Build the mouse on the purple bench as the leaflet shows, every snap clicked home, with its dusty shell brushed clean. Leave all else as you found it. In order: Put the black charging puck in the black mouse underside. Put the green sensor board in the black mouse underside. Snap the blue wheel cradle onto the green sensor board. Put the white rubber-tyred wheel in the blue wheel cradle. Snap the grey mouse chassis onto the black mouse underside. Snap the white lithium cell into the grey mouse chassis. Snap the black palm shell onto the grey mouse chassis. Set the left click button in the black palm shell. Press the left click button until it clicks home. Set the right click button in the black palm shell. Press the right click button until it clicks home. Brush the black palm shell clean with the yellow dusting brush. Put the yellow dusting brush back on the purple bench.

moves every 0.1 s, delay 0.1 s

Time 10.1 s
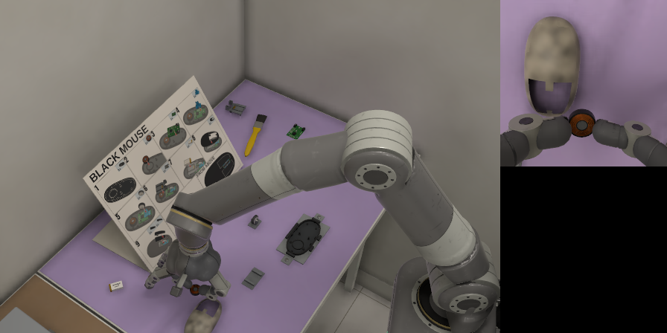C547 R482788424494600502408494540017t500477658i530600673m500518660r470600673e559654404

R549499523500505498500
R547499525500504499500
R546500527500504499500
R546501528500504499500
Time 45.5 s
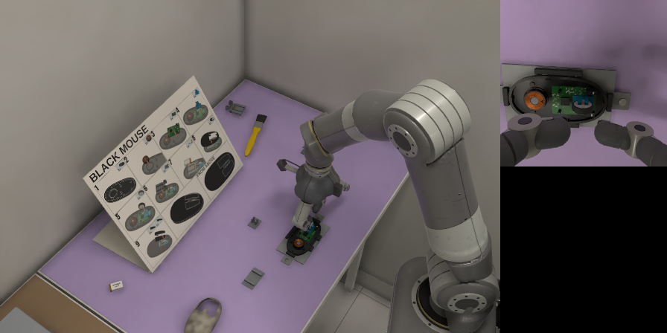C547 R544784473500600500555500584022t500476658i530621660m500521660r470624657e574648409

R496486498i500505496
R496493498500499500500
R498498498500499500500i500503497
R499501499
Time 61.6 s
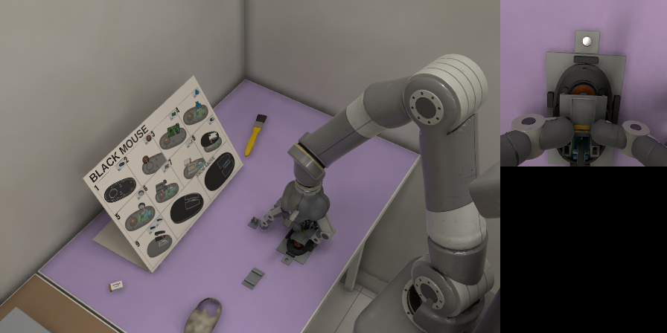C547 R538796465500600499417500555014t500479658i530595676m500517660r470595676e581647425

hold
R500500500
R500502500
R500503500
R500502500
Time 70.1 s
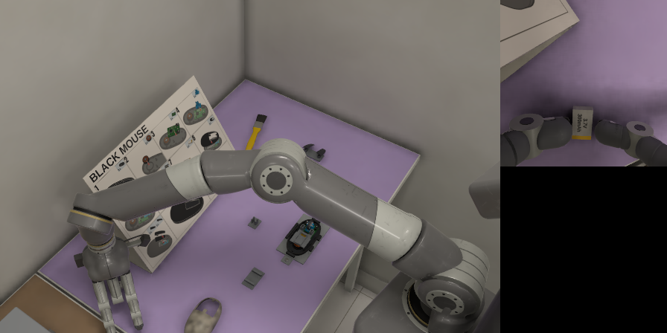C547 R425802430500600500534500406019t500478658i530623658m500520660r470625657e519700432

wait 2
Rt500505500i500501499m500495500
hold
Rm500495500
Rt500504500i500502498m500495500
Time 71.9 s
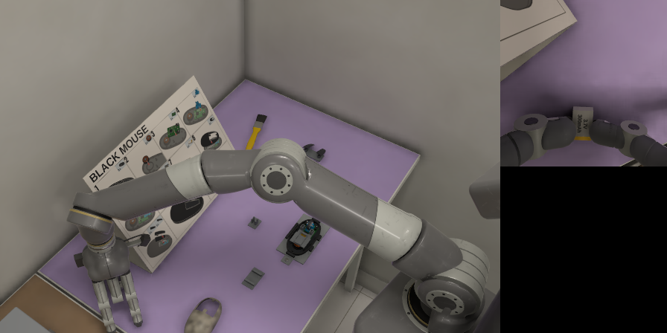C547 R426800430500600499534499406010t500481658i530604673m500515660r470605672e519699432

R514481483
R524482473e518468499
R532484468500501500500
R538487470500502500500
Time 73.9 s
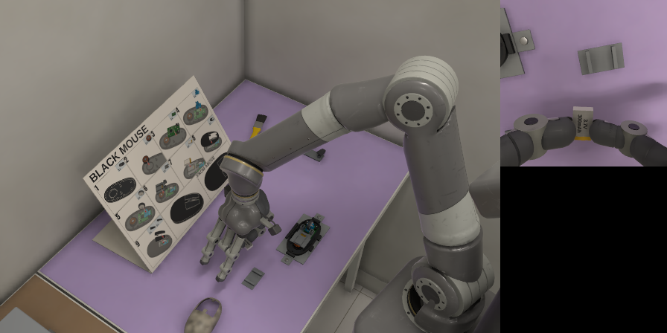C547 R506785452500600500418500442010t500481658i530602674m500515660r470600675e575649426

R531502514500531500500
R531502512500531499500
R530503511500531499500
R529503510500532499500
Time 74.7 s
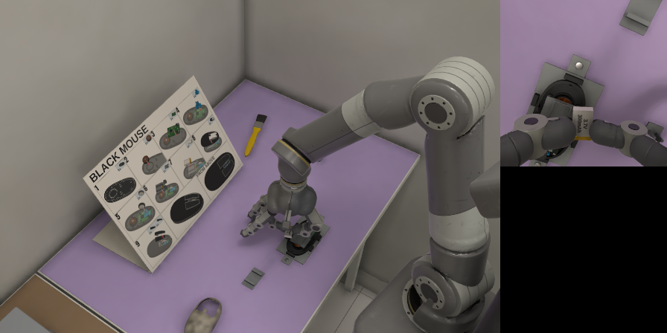C547 R532788462499600499406500535010t500481658i530602674m500515660r470600675e584646421

R517509505500521500500
R512511503500514499500
R505514501500506499500
R501513500
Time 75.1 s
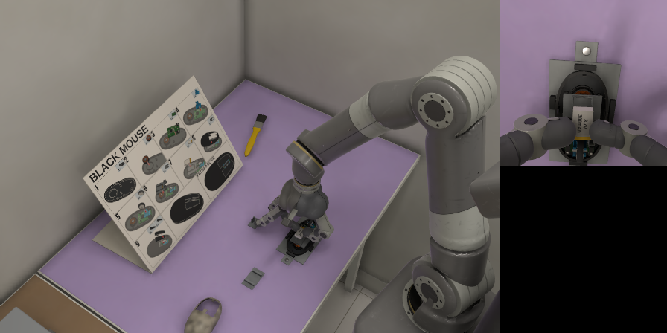C547 R537793463500600499417500555010t500481658i530602674m500515660r470600675e583646423

R500508500500500500500
R500503500
hold
hold
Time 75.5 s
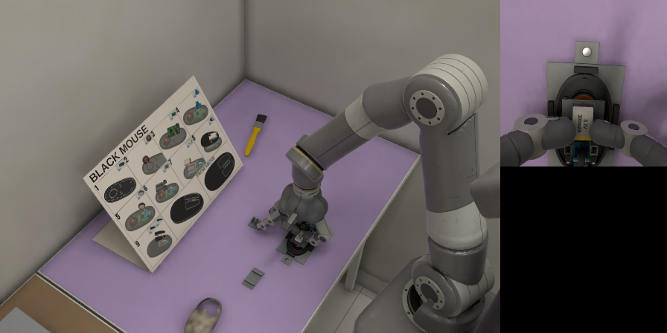C547 R537795463500600499417500555010t500481658i530602674m500515660r470600675e581647425

R500500500
hold
R500501500501500501500
R500501499501500502500
R501501499
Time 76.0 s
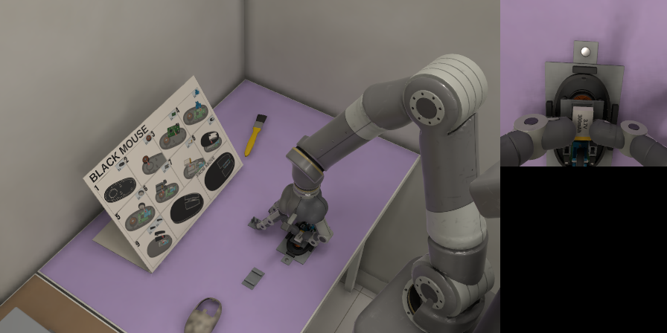C547 R537796463498600500417498555010t500481658i530602674m500515660r470600675e582647424

R500502500
R500502500
R500502500
hold
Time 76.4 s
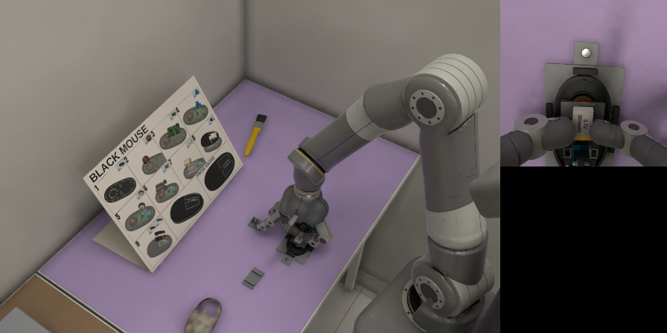C547 R537797463498600500417498555010t500481658i530602674m500515660r470600675e581647425

R500501500
R500501500
hold
hold
R500503500
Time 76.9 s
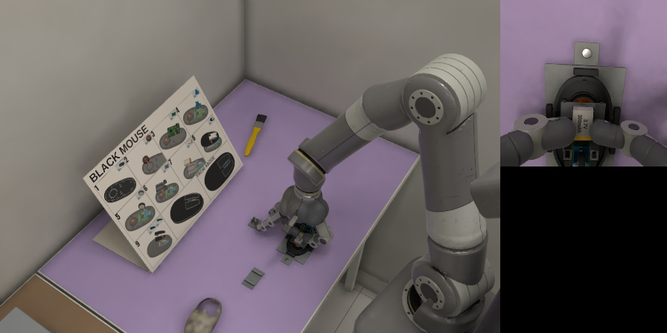C547 R537797463498600500417498555010t500481658i530602674m500515660r470600675e581647425

R500506500
R500508500
R500510500
R500510500
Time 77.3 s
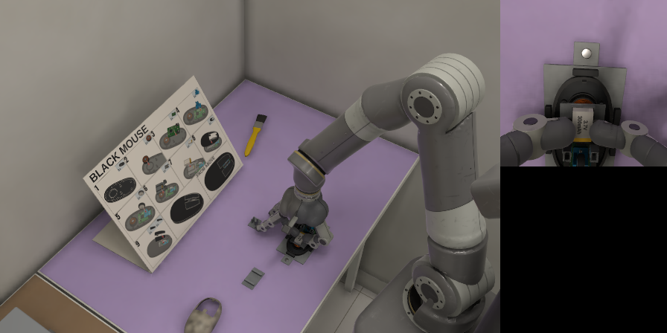C547 R537798463498600500417498555011t500481657i530602674m500515659r470600675e580648426

R500510500500500500500
hold
R501508500
R501504500
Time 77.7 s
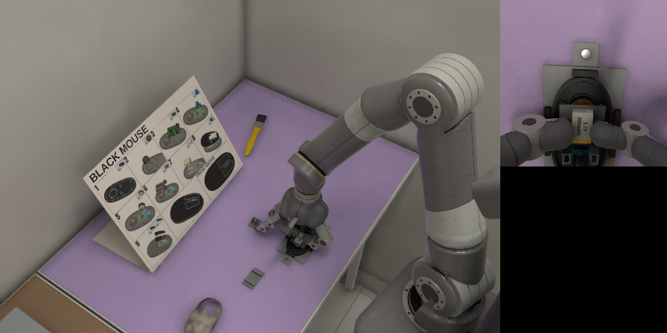C547 R537798463497600501417497555012t500480656i530602674m500515658r470600675e580648426

R501499500
R501498500
R500499500
R500499500m500491496
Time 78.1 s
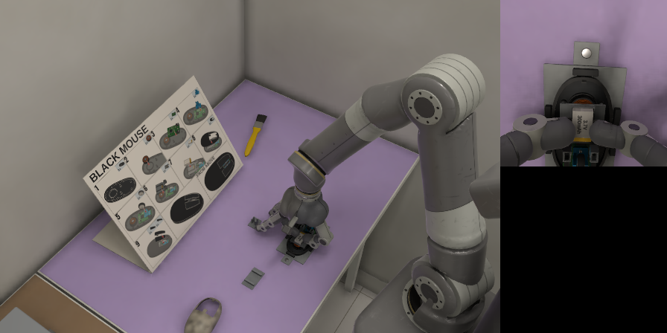C547 R537798463498600501417498555011t500481657i530602674m500515660r470600675e581648425

hold
hold
R500499500t500504498i500505497m500494497
Rt500501499i500502499m500498499
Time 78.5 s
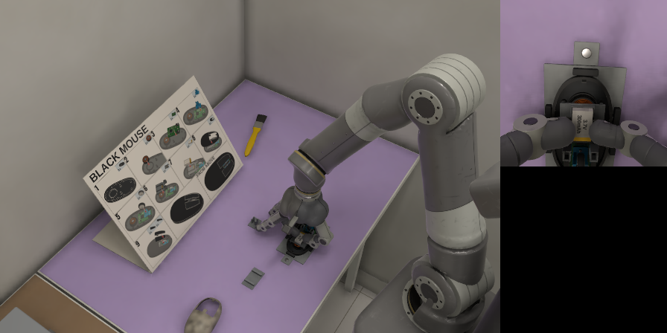C547 R537797463498600500417498555011t500481658i530602674m500515660r470600675e581647425

R500499500t500499500i500501500m500501500
R500498500t500498500m500502500
R500494500t500496500m500504500
R500489500t500497500i500507495m500504500r500508495
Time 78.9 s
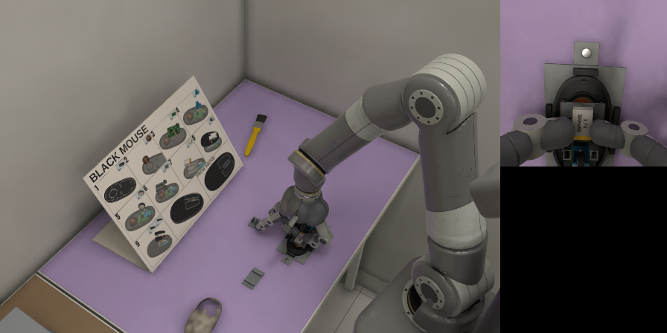C547 R537797463498600500417498555013t500480658i530603674m500516660r470600675e582647424

R500483500i500514491r500514491
R500479500i500513491m500502500r500518487
R500481500i500513490r500514490
R500487500i500510492r500512491
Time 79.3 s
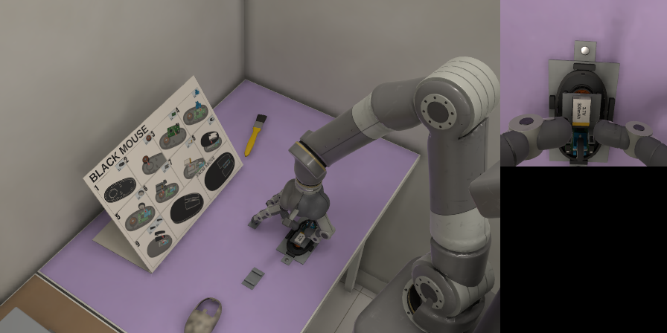C547 R537789463497600501417497555018t500478657i530615665m500519660r470614665e586645418

R500494500i500508493
Rr500504496
hold
R500500500i500504497
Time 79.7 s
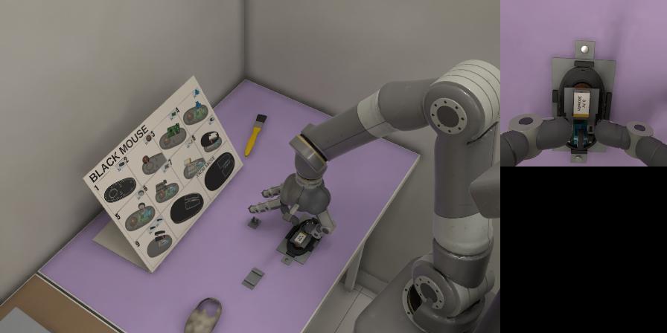C547 R537786463498600501417498555019t500477657i530621660m500520660r470623658e587644417

Rt500500501m500501501
Rt500492508i500499500m500509507r500496503
Rt500473519i500487510m500530518r500485511
Rt500447520i500474517m500548519r500474517
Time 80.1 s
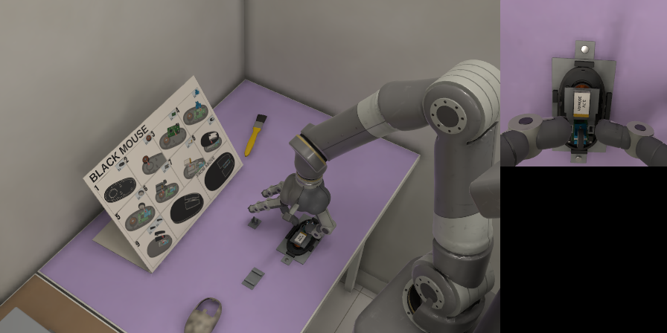C547 R537786463498600501417498555027t500474662i530622659m500524664r470622659e587644417

Rt500441511i500471517m500555511r500472517
Rt500456502i500478512r500480511
Rt500476497
Rt500488497m500512498
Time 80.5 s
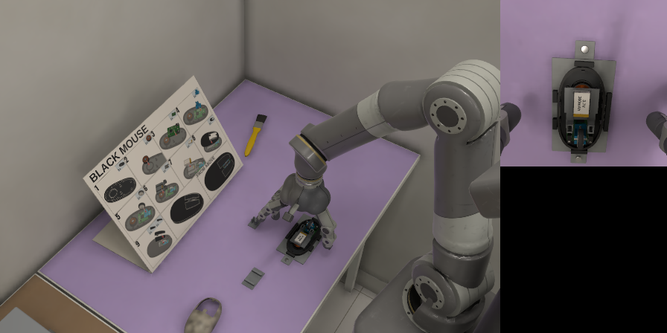C547 R537786463498600500417498555143t500415678i530593677m500582680r470593677e587644417

Rr500498501
R500499499t500501499i500495500m500498499r500494501
R497495497t500511500i500488500m500489500r500487501
R493490493r500488500
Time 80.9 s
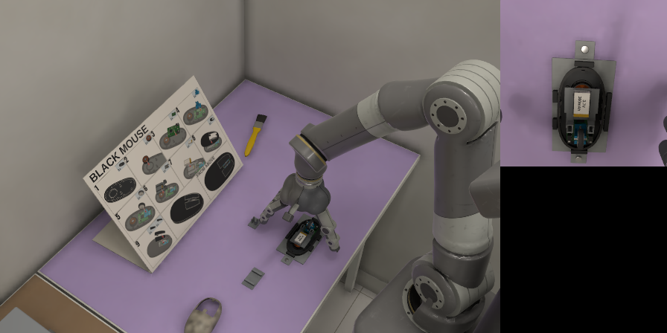C547 R536785463498600500417498555148t500412677i530585679m500584679r470585679e587644416

R484488486500499500500t500510499i500490499m500490499r500490499
R476489478500498500500t500507499i500490499m500490499r500490499
R469491472500498499500t500506499i500489499m500490499r500489499
R466493468500498499500t500506500i500488500m500489500r500488500
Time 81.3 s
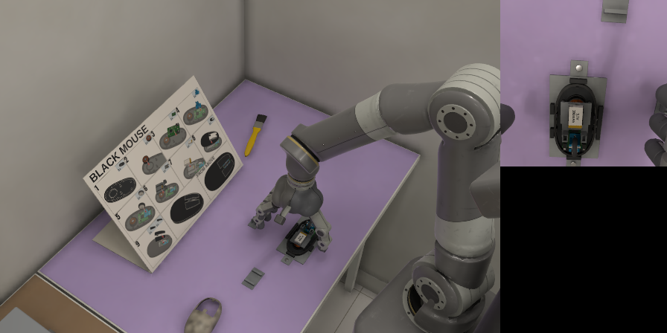C547 R528781455498600501416498554126t500422676i530572678m500572678r470572678e587644412

R464495467500498500500t500507500i500487500m500488500r500487500
R464497467499497500500t500508499i500487500m500488500r500487500
R464499466499497500500t500509499i500487500m500488500r500487500
R463500466500498500500t500509499i500489500m500488500r500489500
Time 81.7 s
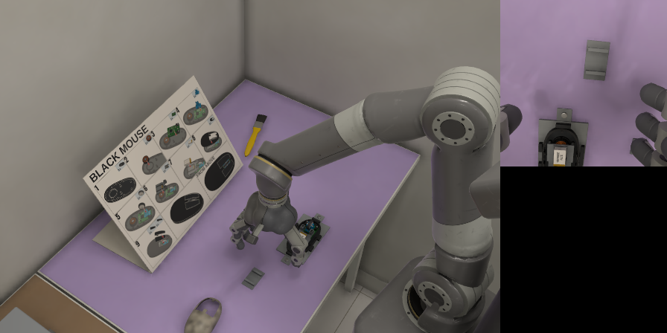C547 R511779439499600501413499550102t500432676i530556678m500557678r470555678e581645413

R463500467500498500500t500509500i500494500m500495500r500494500
R464502467499497500500t500510500i500496500m500495500r500496500
R464504467499497501500t500511500
R465505467500497501500t500501500i500499500m500499500r500499500
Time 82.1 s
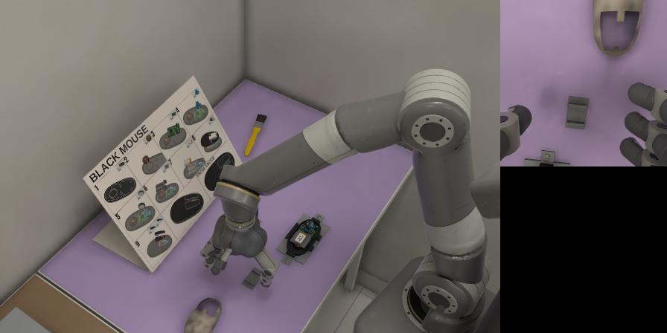C547 R496780425500600500412500547086t500440676i530549678m500550678r470549678e570648414

R468507469500498500500t500508500i500494500m500494500r500494500
R471508473499498500500t500503500i500499500m500499500r500499500
R476510478t500505500
R481511482500499501500t500505500i500499500m500499500r500499500e481511504
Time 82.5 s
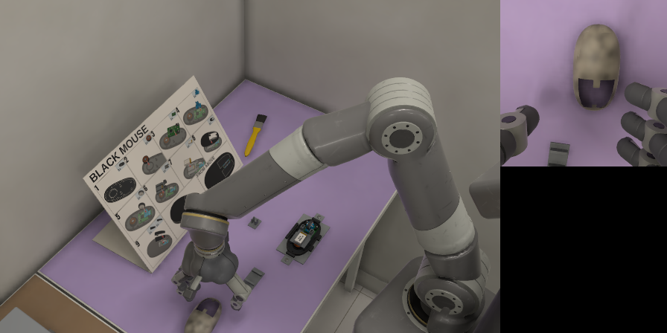C547 R482784411501600500410501544077t500447676i530547678m500547678r470546678e559653414

R488512489500499501500t500503500i500501500m500501500r500502500e486509504
R494511495
R498507498
R499504500
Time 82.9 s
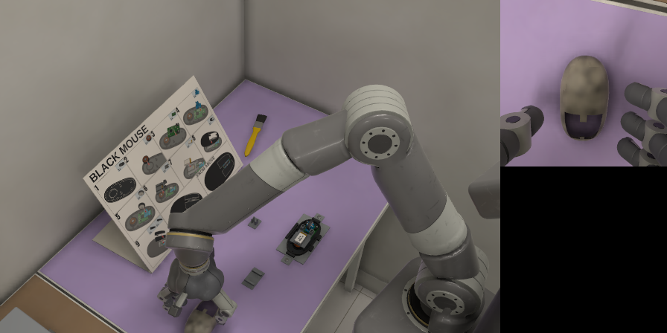C547 R478788408500600500410500544075t500449676i530547678m500547678r470548678e554656415

hold
hold
R501500500
hold
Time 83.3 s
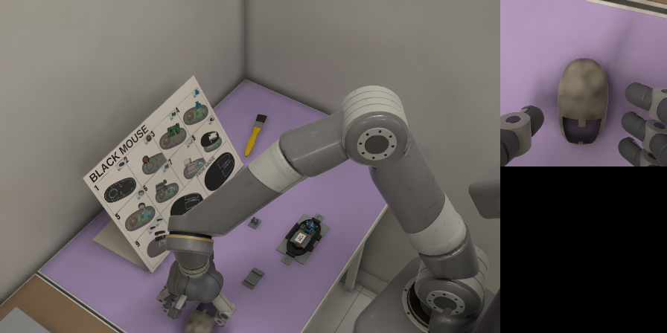C547 R478789408500600500410500544075t500449676i530547678m500548678r470548678e554656416

R500501500
R500504500
R499509499
R499512500
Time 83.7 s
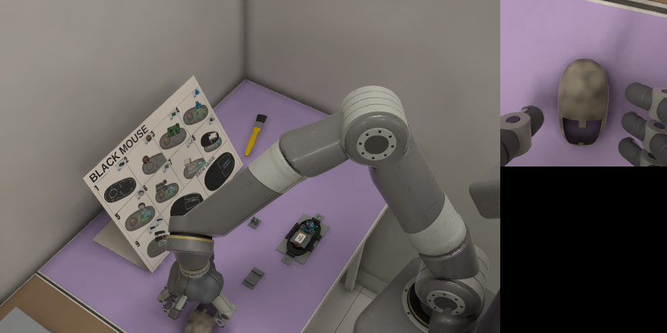C547 R478790408500600500410500544075t500449676i530547678m500548678r470548678e552657416

R499513500
R501512500
R500509500
R500507500
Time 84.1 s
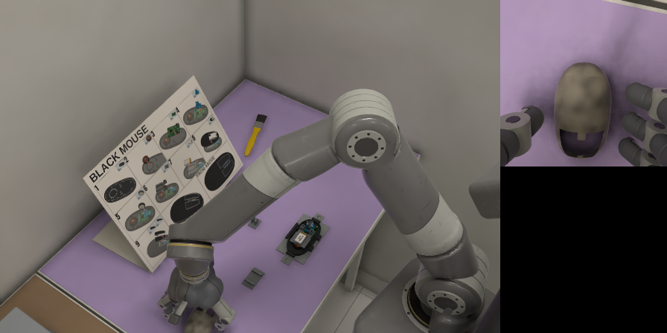C547 R478795408500600500410500544075t500449676i530547678m500548678r470548678e549659417

R500505499
R500504499
R500503500
hold
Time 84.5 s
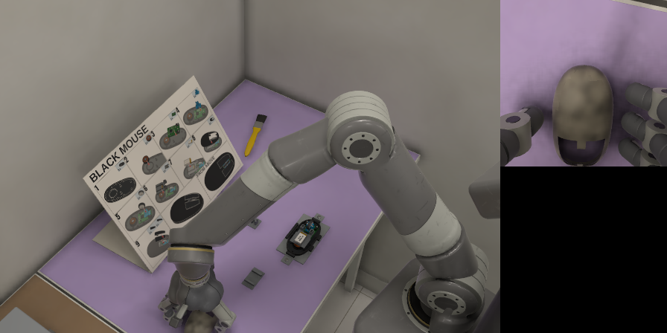C547 R478798407500600500410500544075t500449676i530547678m500548678r470548678e548660417

hold
hold
Rt500505500i500495500m500495500r500495500
hold
Rt500505500m500495500
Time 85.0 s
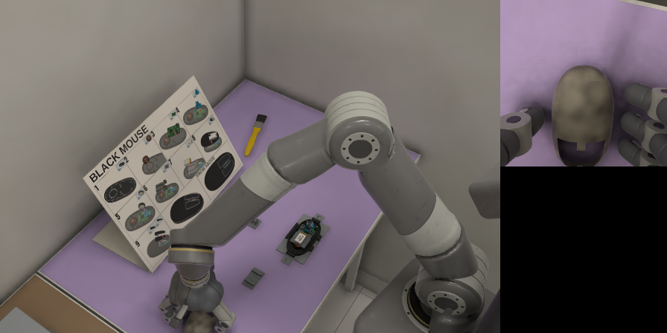C547 R478798407500600500410500544069t500452676i530544678m500545678r470545678e548660417

Rt500505500i500495500m500495500r500495500
Rt500505500i500495500m500495500r500495500
Rt500505500i500495500m500495500r500495500
Rt500505500i500495500m500495500r500495500
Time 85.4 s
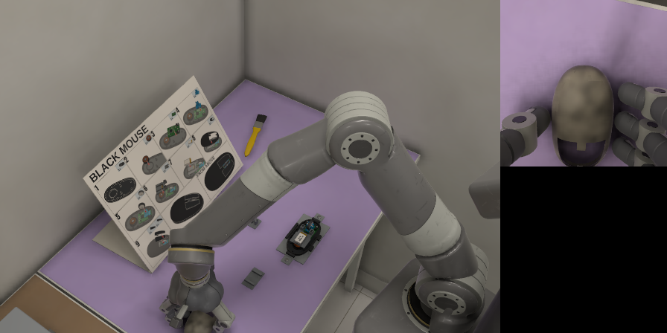C547 R478798407500600500410500544059t500457676i530539678m500539678r470540678e548660417

Rt500505500i500495500m500495500r500495500
Rt500499500i500495500m500500499r500495500
Rt500499500i500495500r500501500
Ri500495500m500501500r500501500
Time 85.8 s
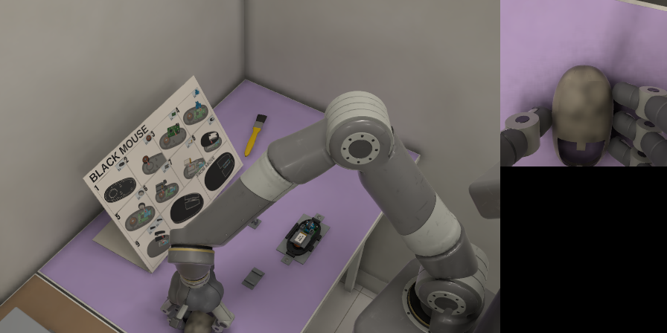C547 R478798407500600500410500544058t500457676i530534678m500538678r470536678e548660417

Ri500501500r500499500
Rt500504499i500500499m500499500
Rt500507499i500499500m500496500r500496500
Rt500509498i500496499r500496499
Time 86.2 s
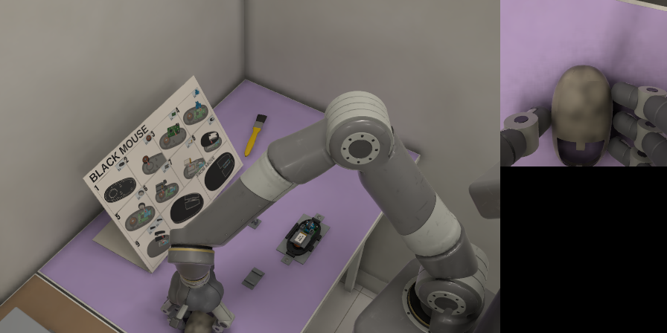C547 R478798407500600500410500544057t500458676i530534678m500538678r470537678e548660417

Rt500508499r500495499
Rt500508499i500495499m500496499r500495499
Rr500495499
Ri500495499m500496499
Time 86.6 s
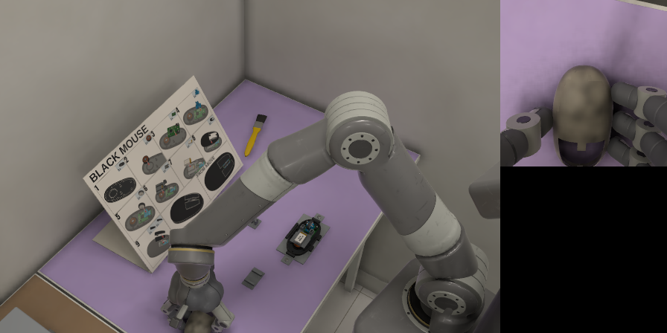C547 R478798407500600500410500544054t500460676i530533678m500537678r470535678e548660417

Rr500495499
hold
R501496501
R502489502
R506482506500501500500
